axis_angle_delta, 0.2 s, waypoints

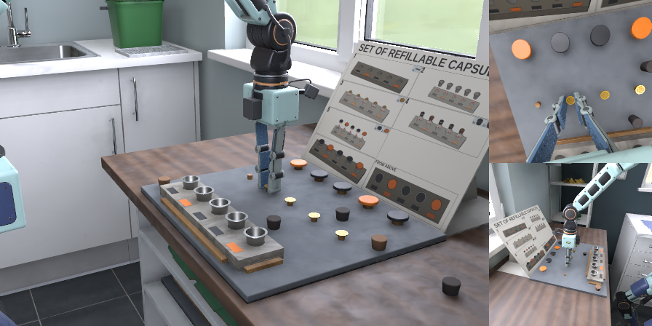R 563 -15 36, 0 0 -100, -1 -100 0, 18. Camera -34 -797 424, 53 77 -34, 82 -57 0

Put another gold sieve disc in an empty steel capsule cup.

position: -0.1 0.1 1.4; gripper: 1.4
